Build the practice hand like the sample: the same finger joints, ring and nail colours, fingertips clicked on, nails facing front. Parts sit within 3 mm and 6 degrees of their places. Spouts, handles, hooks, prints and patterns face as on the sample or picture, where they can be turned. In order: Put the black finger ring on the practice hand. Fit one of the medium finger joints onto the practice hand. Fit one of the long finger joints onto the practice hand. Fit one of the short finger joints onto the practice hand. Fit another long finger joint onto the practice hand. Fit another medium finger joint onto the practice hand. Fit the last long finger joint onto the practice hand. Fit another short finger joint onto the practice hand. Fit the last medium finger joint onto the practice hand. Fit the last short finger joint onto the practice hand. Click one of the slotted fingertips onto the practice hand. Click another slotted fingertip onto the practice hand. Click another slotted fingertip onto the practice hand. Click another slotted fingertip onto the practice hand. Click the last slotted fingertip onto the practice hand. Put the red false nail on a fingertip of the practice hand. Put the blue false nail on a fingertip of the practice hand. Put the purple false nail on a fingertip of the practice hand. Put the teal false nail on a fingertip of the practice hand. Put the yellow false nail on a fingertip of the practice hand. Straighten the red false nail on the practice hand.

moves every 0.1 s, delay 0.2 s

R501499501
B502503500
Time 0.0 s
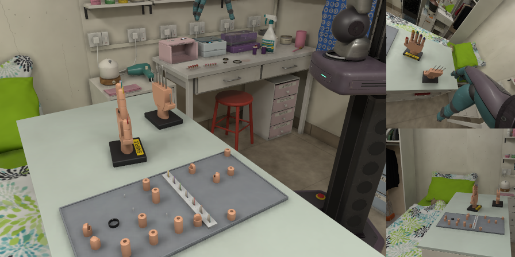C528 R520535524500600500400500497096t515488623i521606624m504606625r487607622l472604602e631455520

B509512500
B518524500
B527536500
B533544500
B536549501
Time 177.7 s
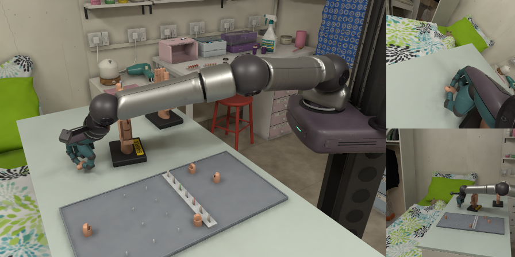C528 R423623431498600502417497556005t517532606i518561608m506543567r491540560l479540554e535555429

R554465459
R564468472500502500500m500501498r499501499l500501499
R571473488500502500500
R575480505500503500500
R575486520500504500500t501508496m500501499r500501499l500501499e566460482
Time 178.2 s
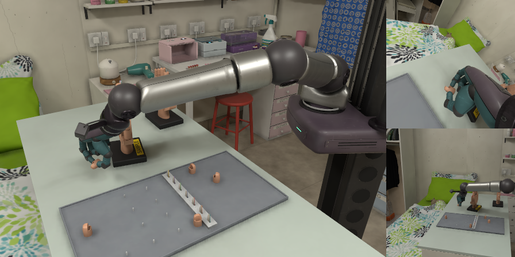C528 R445609415497600501418497558005t518532607i518560608m506544563r490541557l479541552e557540412

R572493533500504499500e560464490
R567499544500505499500
R560505553500505499500
R554510560500505500500
R546515565500505500500
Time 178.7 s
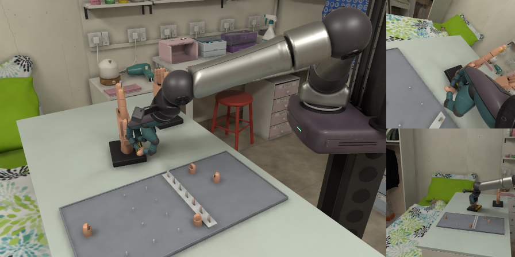C528 R473607427498600501422497562005t518532606i518560608m506545562r490542556l478542551e581524408

R538519569500505500500
R529522572501504499500
R520526574501504499500
R511528573
R503529570500503500500
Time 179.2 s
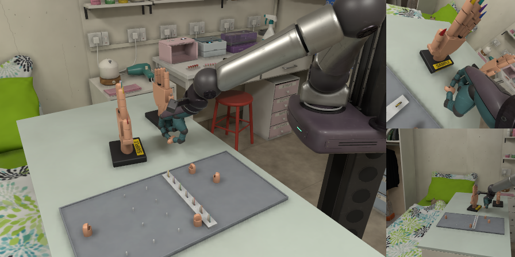C528 R487613451498600501425497566005t518532606i518560608m506545562r490542556l478542551e584517412

R498527560
R495523546
R496519530
R497515516
R499511506
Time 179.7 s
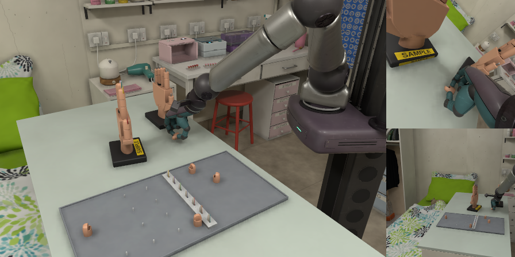C528 R487625477498600501427498569005t518532606i518560608m506545562r490542556l478542551e565514425

R500506502
hold
hold
hold
hold
hold
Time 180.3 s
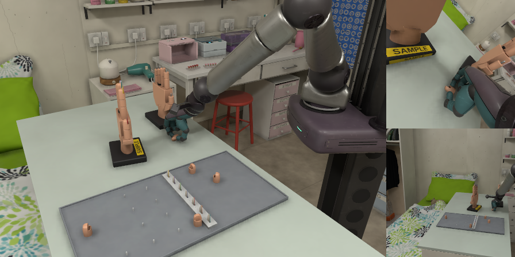C528 R487628478498600502427497569005t518532606i518560608m506545562r490542556l478542551e563515425

R501501500t500504498i501496498
R501500500t500500501i500499500
R501499501t500498500i500502500
R501499501501500499500t500495501i499504500
R500499500505500495500t500491501i499509500m500499503r500499502l500499501
R500498500510500490500t499492501m500499506r500497503l500499503
R499497499514500486500t499497500i499505500m500500507r500499506l500499503
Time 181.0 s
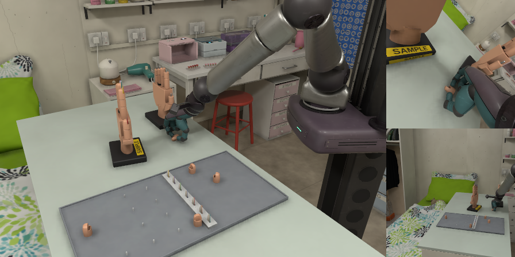C528 R487628479499600503427498569012t518528607i517565608m506545563r490542556l478542551e563516424

R500497499516501484500i500501500m500500506l501498506
R499498499516501484500m500500505r500500503
R500498499517501484500m500499504r500500502l500500503
R500499500517500484500m500499503r500500502l500500502
R500499500517500484500r500500502l500500502
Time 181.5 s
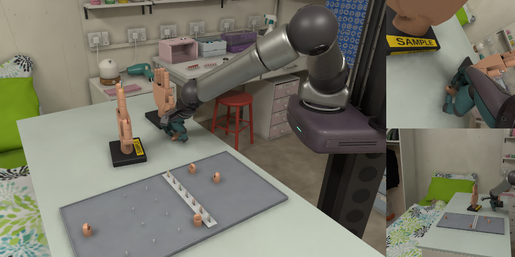C528 R487627479518596521427499569017t517524607i517570608m506544572r490540562l479539557e564527415

R500500500516501484500m500500501r500500502
R500500500516501484500r500500502
R500500500516501483500
R500500500517500483500
R500500500516500484500
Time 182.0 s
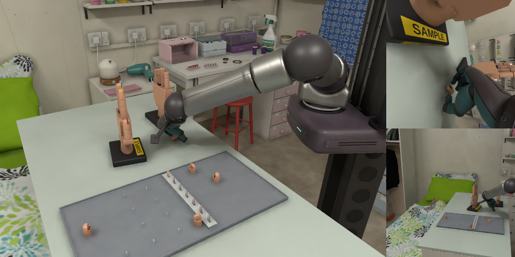C528 R488626479541580543428499569017t517525607i517569608m506543574r490540565l478539560e561542409

R500501500515500485500
R501501501511500489500
R501500501
hold
hold
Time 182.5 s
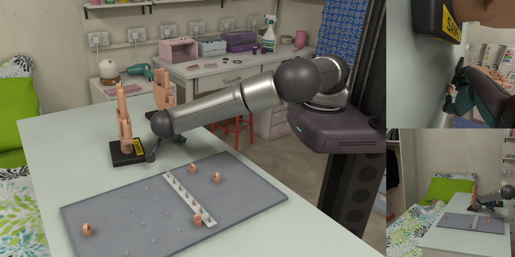C528 R488626479554562557428500569017t517525607i517569608m506543574r490540566l478539560e557552408

hold
hold
hold
R501500501
R501501501
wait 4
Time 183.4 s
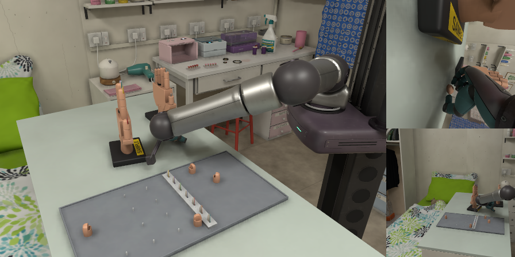C528 R488626479555561557428500569017t517525607i517569608m506543574r490540566l478539560e557553408

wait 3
R500500501t501511500i501489500
R500501500t500502499i500497499
Rt501503500i501496500
R501501500t500502499i500499499
Rt500500499i500496499m500500499r500500499l500500499
R501500501t500502498i501494498m500500497r500500497l501500497
Rt501500499
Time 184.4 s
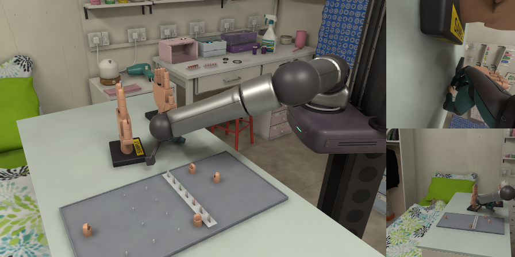C528 R488627479554561557428500569009t517530607i518564608m506543574r490540566l478539560e557553408

Ri501497500m500500497r500500497
Ri500498500m500500497r500500497l500500498
Rm500500497r500501498
R501497501498501502500l500501498
R501493501495502505500r500501499
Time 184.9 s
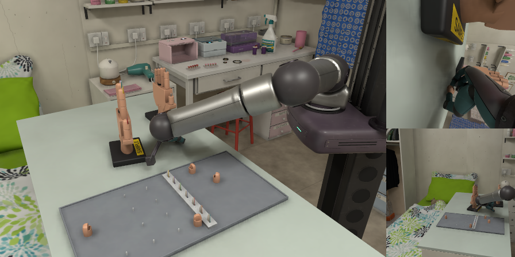C528 R488627479554561557428500569008t518530606i518561608m506543570r490540562l479539556e557553408

R500489501490505511500t500502499i501497499m500500499e504480503
R500488502483508518500i501496499e506468506
R500489502477511525500e508460509
R501491502474513529500m500501499r499501499l500500499e511455511
R501494502474514532500e514456511
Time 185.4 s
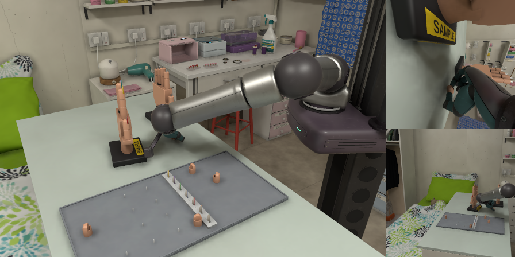C528 R488624479549575546432500573007t518530606i518561608m506543567r490541560l479540555e559544409

R502495501475514533500e515459511
R502497501476514534500e516462511
R503498501477514535500
R503500501478514536500
R504501501480514537500
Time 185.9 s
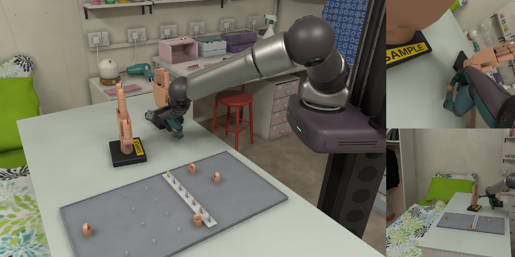C528 R487624478518598511445500584007t518530606i518561608m506544567r490542559l478540554e563530413

R504502500482513537500
R504503500484513537500
R503504500486512534500
R503504500490510528500
R502503500493507520500
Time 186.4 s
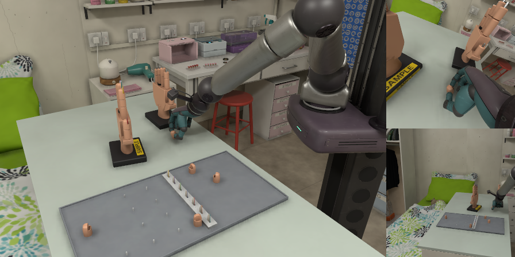C528 R486625476462591484464501593007t518530606i518561608m506544567r490542559l478540554e566515423

hold
hold
hold
R500499501500500501500
hold
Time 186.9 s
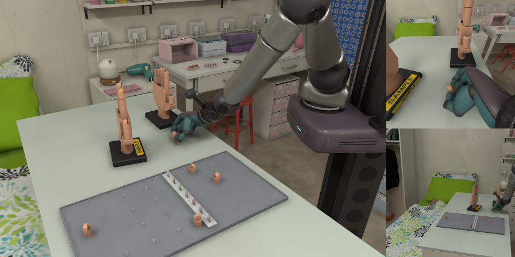C528 R485625476442579481471501596007t518530606i518561608m506544567r490542559l478540554e563513428

hold
Rt499501500i500495498
hold
hold
R501502500501501500500i501497498
